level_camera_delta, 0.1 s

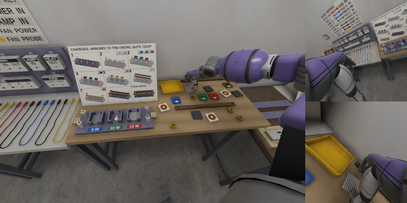R 229 472 543, 9 100 3, -31 0 95, 33, tips 15 14 110, 15 81 110, 6 44 75, -10 40 67. L -389 125 -133, 0 100 0, 53 0 -85, 96, tips 15 12 123, 21 -106 124, 4 -106 125, -13 -107 122. Base. Head -32 49. Camera 503, 0 75 66, 100 0 0

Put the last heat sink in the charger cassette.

R500505500500500500500t500500500i500500500m500500500r500500500 E501499
